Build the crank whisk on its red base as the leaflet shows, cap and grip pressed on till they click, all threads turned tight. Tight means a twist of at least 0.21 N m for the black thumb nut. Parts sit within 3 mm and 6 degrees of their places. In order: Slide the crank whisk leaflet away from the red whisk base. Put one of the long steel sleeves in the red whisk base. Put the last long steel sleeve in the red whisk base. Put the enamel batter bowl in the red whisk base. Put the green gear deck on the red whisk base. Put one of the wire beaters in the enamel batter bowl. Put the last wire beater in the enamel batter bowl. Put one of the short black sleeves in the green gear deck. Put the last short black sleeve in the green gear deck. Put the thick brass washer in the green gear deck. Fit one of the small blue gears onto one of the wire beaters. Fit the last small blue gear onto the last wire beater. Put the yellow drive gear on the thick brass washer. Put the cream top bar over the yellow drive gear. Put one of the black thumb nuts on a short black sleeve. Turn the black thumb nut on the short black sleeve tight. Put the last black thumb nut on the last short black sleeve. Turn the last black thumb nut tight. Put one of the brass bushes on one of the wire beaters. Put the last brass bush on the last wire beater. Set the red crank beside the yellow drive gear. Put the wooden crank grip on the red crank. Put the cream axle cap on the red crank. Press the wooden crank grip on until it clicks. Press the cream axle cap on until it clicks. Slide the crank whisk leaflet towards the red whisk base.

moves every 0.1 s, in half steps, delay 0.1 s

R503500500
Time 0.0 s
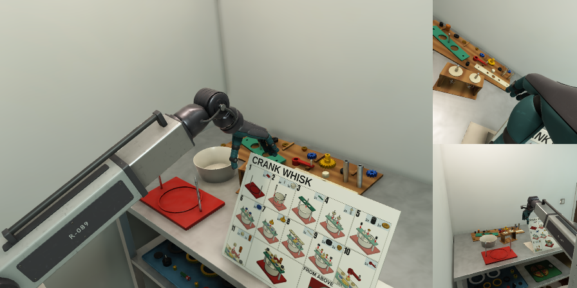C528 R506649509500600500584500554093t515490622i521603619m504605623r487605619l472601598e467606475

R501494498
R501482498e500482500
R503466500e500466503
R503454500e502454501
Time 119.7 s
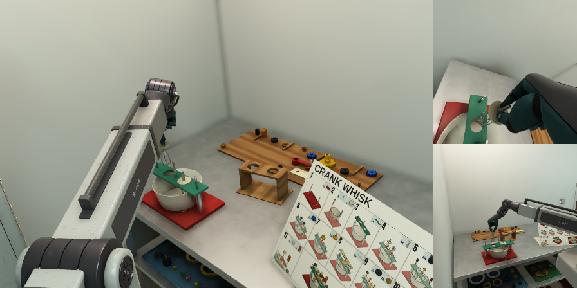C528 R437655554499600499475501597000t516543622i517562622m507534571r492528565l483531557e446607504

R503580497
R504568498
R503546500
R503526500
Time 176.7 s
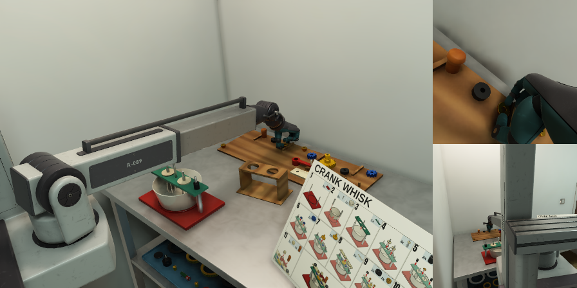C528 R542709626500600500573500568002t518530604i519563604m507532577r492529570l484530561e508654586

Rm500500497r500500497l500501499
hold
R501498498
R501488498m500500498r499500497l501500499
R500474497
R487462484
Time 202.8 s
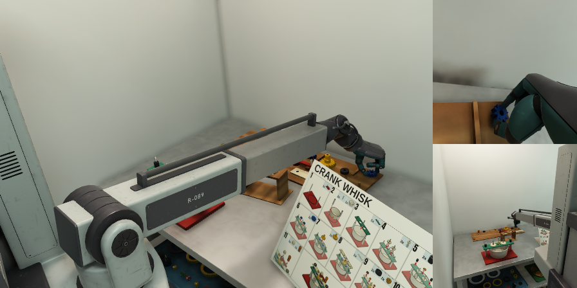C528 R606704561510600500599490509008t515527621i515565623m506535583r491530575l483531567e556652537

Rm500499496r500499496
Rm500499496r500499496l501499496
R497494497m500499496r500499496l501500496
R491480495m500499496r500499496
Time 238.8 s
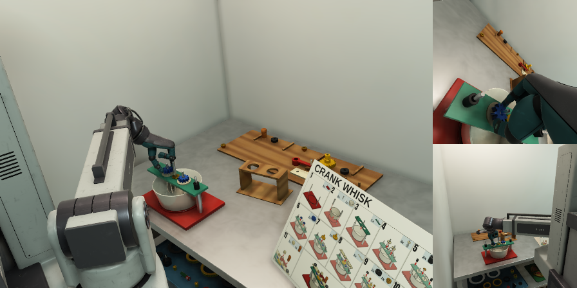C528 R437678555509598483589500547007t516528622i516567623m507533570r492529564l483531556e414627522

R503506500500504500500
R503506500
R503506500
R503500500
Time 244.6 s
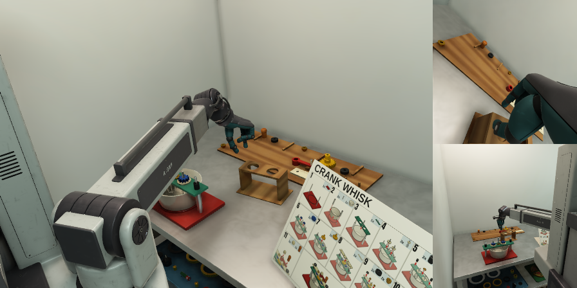C528 R501673568506600492572501570011t515526622i515569623m506536586r492532578l482532570e470622526

R609522522503486503500
R610522520503486503500
R609524519503486503500
R607524520505486504500
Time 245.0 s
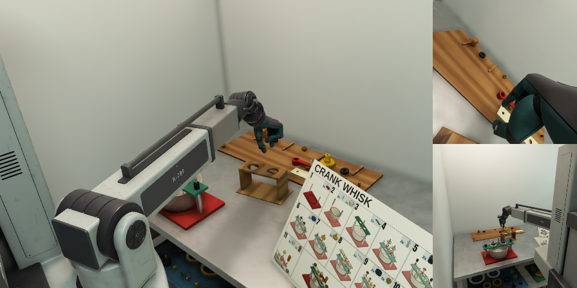C528 R524678573505600494564501577011t515526622i515569623m506536586r492532578l482532570e492626530

R609522522506486502500
R607522520503486503500
R607522520503486503500
R607522520503486503500
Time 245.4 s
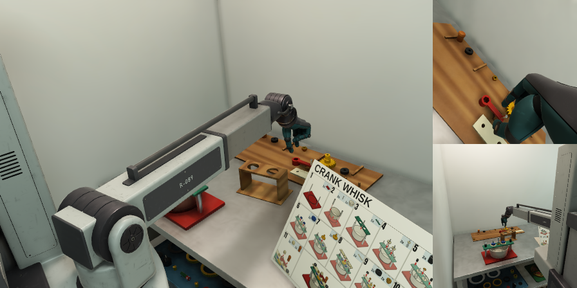C528 R547683578502600497555501583011t515526622i515569623m506536586r492532578l482532570e516630533

R606520519503486503500
R594518517503488503500
R578516515503490503500
R556510510
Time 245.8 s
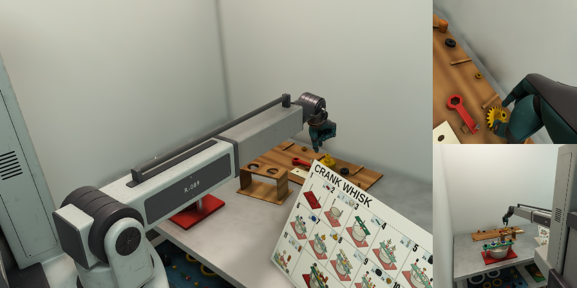C528 R568687583500600499547501588011t515526622i515569623m506536586r492532578l482532570e539634538

R535506505502496501500
R516502500
R507500498
hold
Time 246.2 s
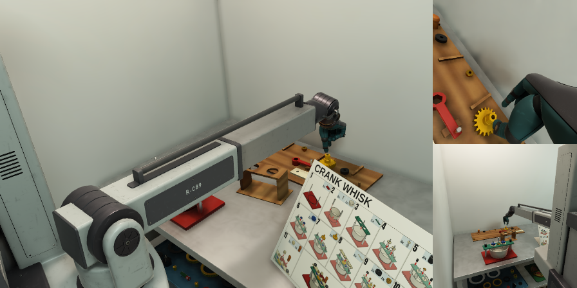C528 R574688584499600499545501589011t515526622i515569623m506536586r492532578l482532570e548636539

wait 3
R500500497
hold
R498500499
hold
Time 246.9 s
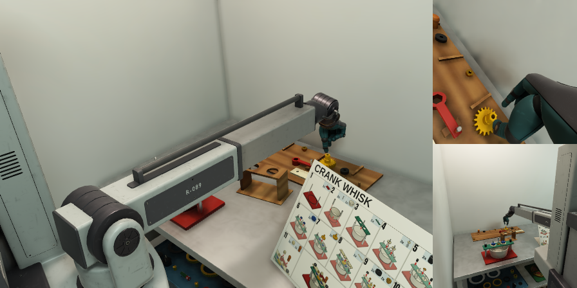C528 R574688584500600499545501589011t515526622i515569623m506536586r492532578l482532570e548636539

hold
hold
R503512497
R503528497501500498500
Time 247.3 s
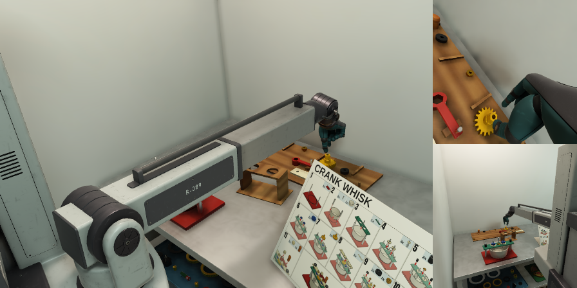C528 R574689584500600499545501589011t515526622i515569623m506536586r492532578l482532570e548636539

R501538498
R500540500
R501532498
R501520498
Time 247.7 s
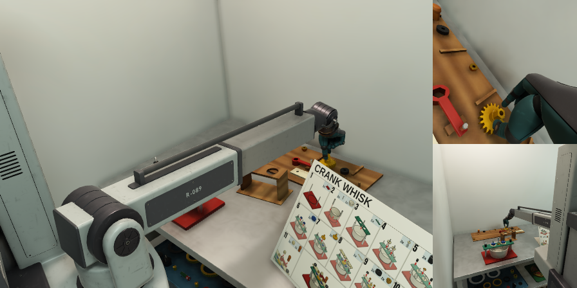C528 R574697584500600500545500589011t515526622i515569623m506536586r492532578l482532570e548642539

hold
hold
hold
Rt500504500i500498500
Rt500505500i500496500
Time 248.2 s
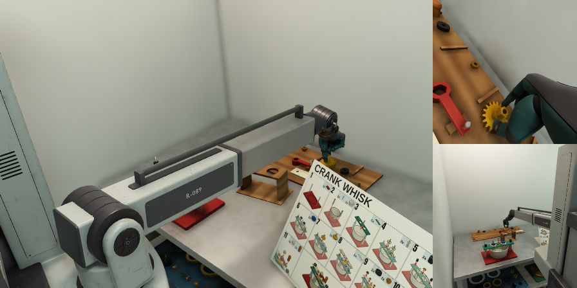C528 R574698584500600500545500589011t515526622i515569623m506536586r492532578l482532570e548645539

Rt500505500
Rt500505500i501495500
Rt500504500i501495499
Rt500504500i501495499
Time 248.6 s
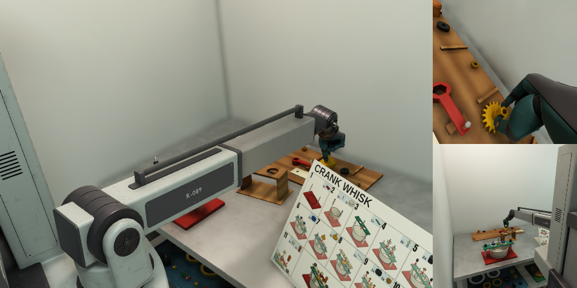C528 R574698584500600500545500589003t515532622i516564622m506536586r492532578l482532570e548645539

Rt500504500
Rt500502498i499501500
Rt501508496i501495499m500499497r500499497l501500498
Rt501513494i501489497m500498496r500499496l501499496
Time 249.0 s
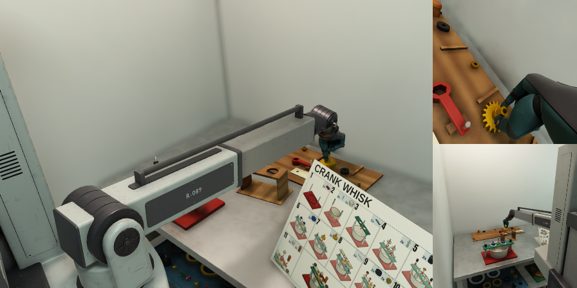C528 R574698584500600500545500589001t515534622i516563622m506536586r492532578l482532570e548645539

Ri502487497m500498496
Rt501511496m501498496r500499496l501499496
Rm501498496r500499496l501500496
Ri502487497m501499496r500499496l501500496
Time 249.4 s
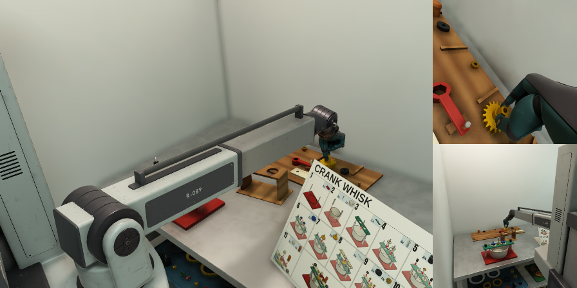C528 R574698584500600500545500589000t515535621i516562622m507534581r492530574l483531565e548645539

Rt501513496i502486496m500499496r500499496l501500496
R501492498m500499496r500499496l501500496
R501480498m500499496r500499496l501500496
R501462498t502514495m500499496r500499496l500500497
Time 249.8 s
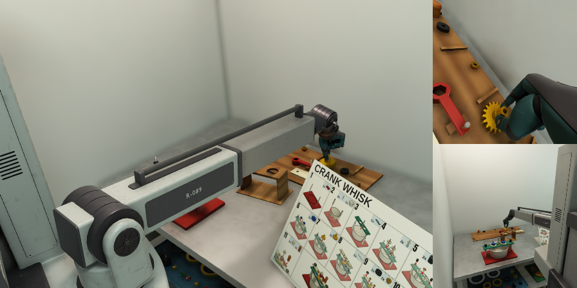C528 R574697584500600500545500589000t515535621i516561622m507532577r492529570l484531560e548644539

R501446498m500499496r500499496l500500498
R501440498
R503442497m500500497r500500497
R503454497
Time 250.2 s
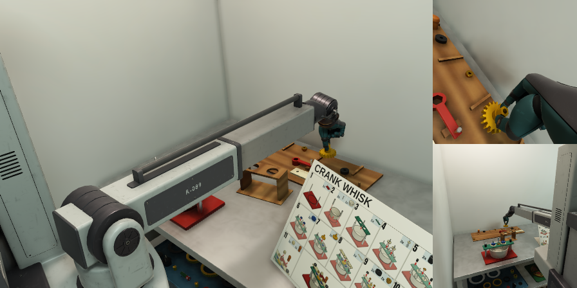C528 R574686584500600500545500589000t515535621i516561622m507531573r492528566l483531557e548636539

R501468498
R501482498
hold
hold
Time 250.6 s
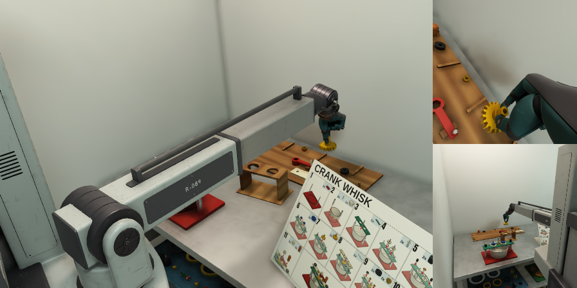C528 R574680584500600500545500589000t515535621i516561622m507532571r492528565l483531557e548629539

hold
B496498500
B486492500
R500496497 B472485500
B461479500
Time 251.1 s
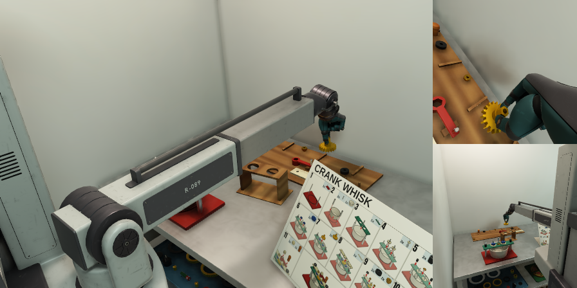C528 R573681582500600500545500589000t515535621i516561622m507532571r492528565l483531557e546629536

B455475500
B455475500
B461479500
B472485500
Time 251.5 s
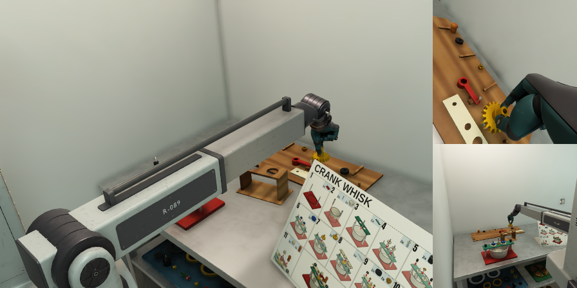C528 R563680563500600500545500589000t515535621i516561622m507532571r492528565l483531557e537629518

B486492500
hold
hold
hold
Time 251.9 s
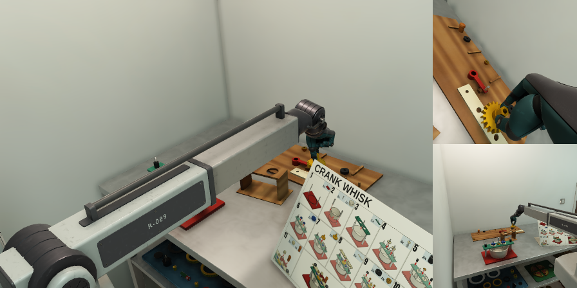C528 R559680556500600500545500589000t515535621i516561622m507532571r492528565l483531557e533629511

hold
hold
hold
hold
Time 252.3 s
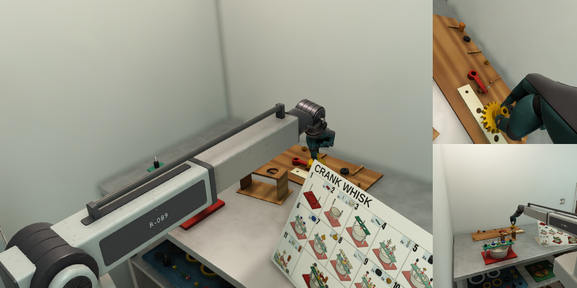C528 R559680556500600500545500589000t515535621i516561622m507532571r492528565l483531557e533629511

R484490497
R463480495500498500500
R438468493500496500500
R421460492500496500500
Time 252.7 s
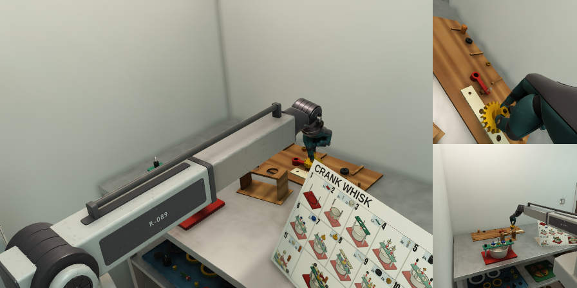C528 R555679556500600500544500590000t515535621i516561622m507532571r492528565l483531557e529627510

R410456493500496500500
R405456493500494500500t503514495m500501499r500501498
R403456493
R404460491500496503500
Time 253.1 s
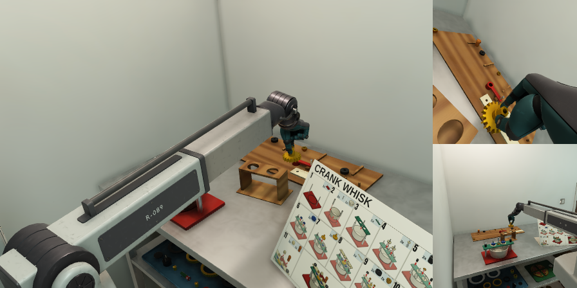C528 R536670554501600500541499591000t515535621i516561622m507532571r492528565l483531557e512620508

R405462493499494502500
R403466493499494502500
R401468492500494503500
R401472492500494503500
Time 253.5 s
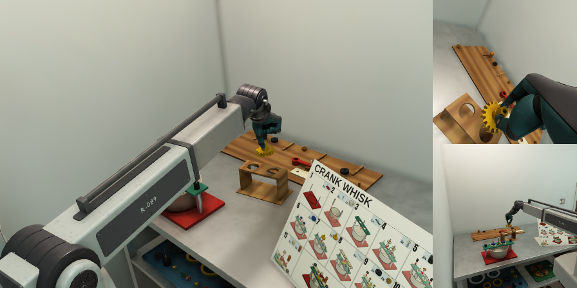C528 R515662553501600500538500593000t516535622i516561622m507533570r492529565l483531557e494613505

R400476493500494500500
R397476493500496500500
R398478492499496502500
R398482492500494503500
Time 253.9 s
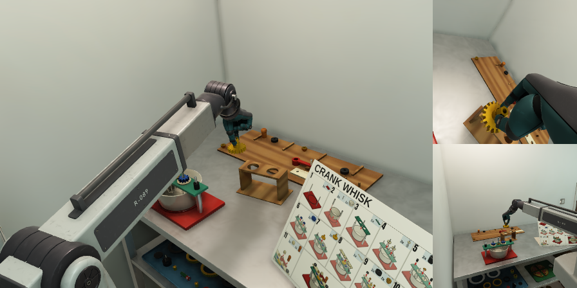C528 R493656551501600500535499594000t516535622i516561622m507533570r492529565l483531557e475609501

R398486492500494503500
R397490493500494500500
R397494493500494500500
R400496493
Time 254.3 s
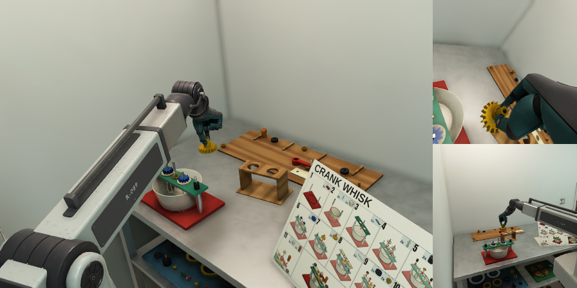C528 R470653550501600500531500595000t516535622i516561622m507533570r492529565l483531557e456606498

R411498492500496503500
R425498493499496502500
R448498497499496502500
R468500498
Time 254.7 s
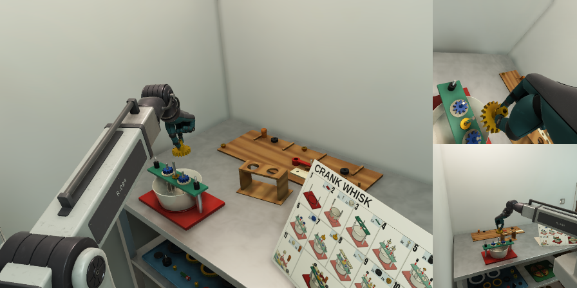C528 R450652548501600500528500596000t516535622i516561622m507533570r492529565l483531557e440606496

R488500498
hold
R503498500
hold
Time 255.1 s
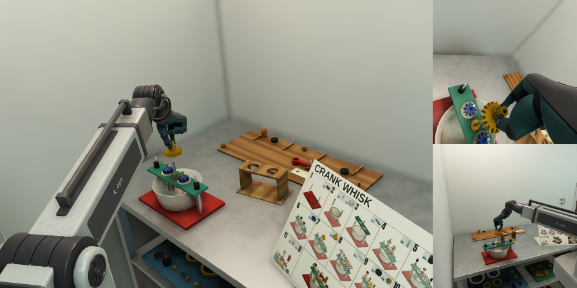C528 R445652548500600500527500596000t516535622i516561622m507533570r492529565l483531557e437606495

hold
hold
hold
R506500499
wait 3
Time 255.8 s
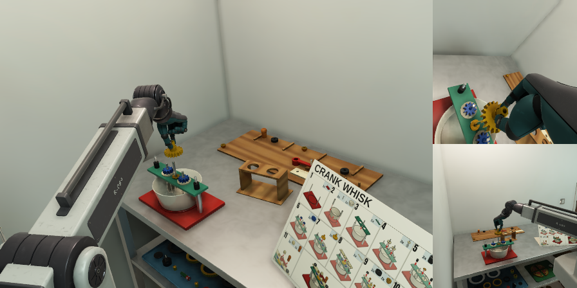C528 R446652548500600500527500596000t516535622i516561622m507533570r492529565l483531557e437606495

R503502500
R500506500
R498508499
R500510497
R500510497500498500500t501513495
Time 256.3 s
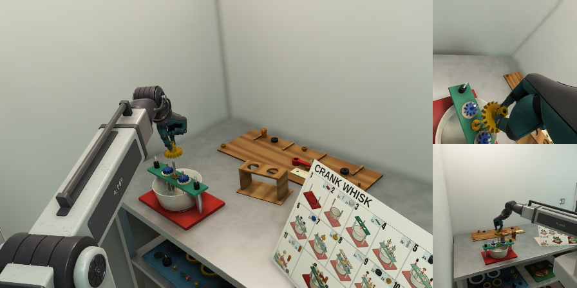C528 R445654548500600500527500596000t516535622i516561622m507533570r492529565l483531557e437607495

R500510497
R498510499
R498510499
R498510499
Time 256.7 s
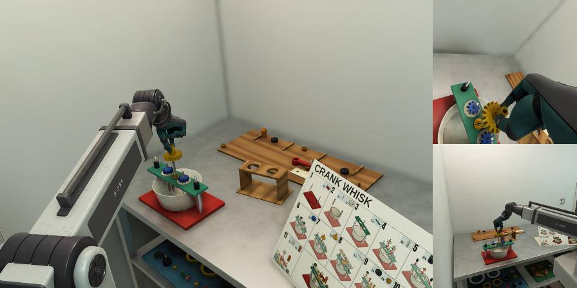C528 R444656547501600500526500597000t515535621i516561622m507533570r492529565l483531557e436609495

R501510498
R501510498
R503508500
R503508500
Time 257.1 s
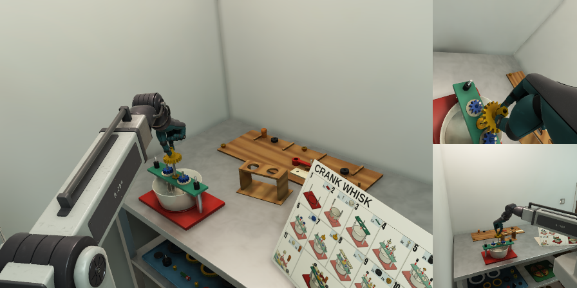C528 R444658547501600500526500597000t515535621i516561622m507533570r492529565l483531557e436611495

R504510498
R504510498
R503510500
R503510500
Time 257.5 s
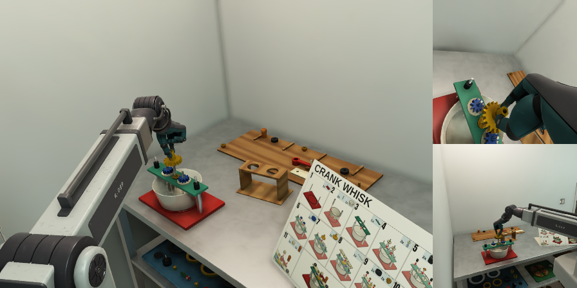C528 R444660547501600500526500597000t515535621i516561622m507533570r492529565l483531557e436613495

R503510500
R503510500
R503512500
R503512500
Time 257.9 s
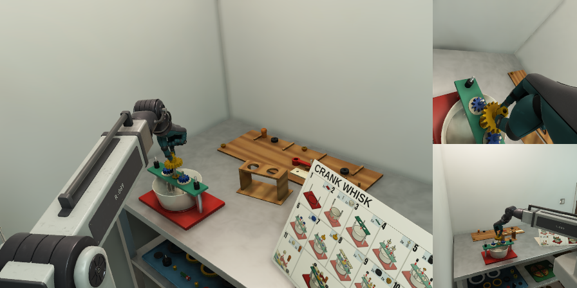C528 R444663547501600500526500597000t515535621i516561622m507533570r492529565l483531557e436615495

R503512500
R503510500
R503510500
R503510500
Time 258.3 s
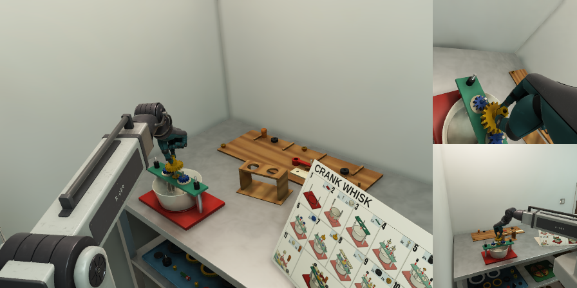C528 R444665547501600500526500597000t515535621i516561622m507533570r492529565l483531557e436617495

R503510500
R503512500
R503512500
R503512500
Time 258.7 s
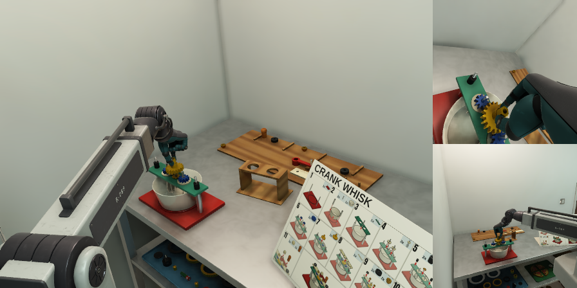C528 R444668547501600500526500597000t515535621i516561622m507533570r492529565l483531557e436619495

R503510500
R503510500
R503508500
R503508500
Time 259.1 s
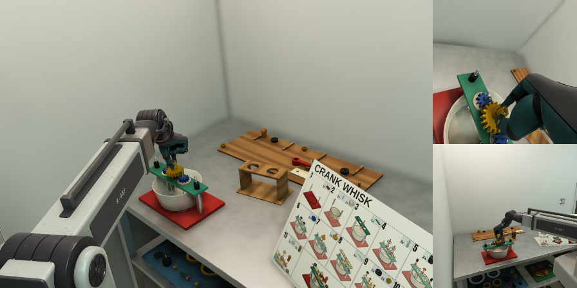C528 R444670547501600500526500597000t515535621i516561622m507533570r492529565l483531557e436621495

R503508500
R503510500
R503508500
R503506500
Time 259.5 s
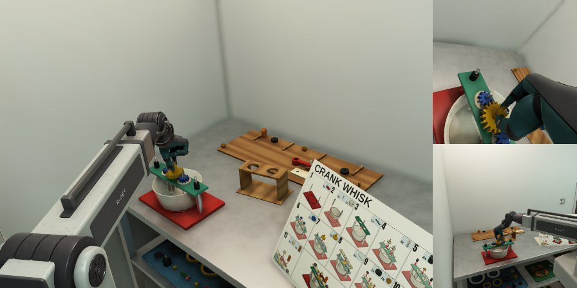C528 R444672547501600500526500597000t515535621i516561622m507533570r492529565l483531557e436622495

R503506500
R503506500
R503500500
hold
